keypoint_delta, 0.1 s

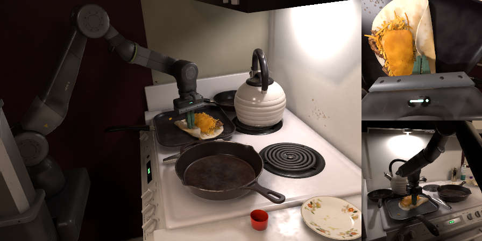R -15 526 1046, 0 100 0, -89 0 -47, 2. Camera 557, -5 43 90, 99 10 0

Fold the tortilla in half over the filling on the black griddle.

R499501499495501497503501501
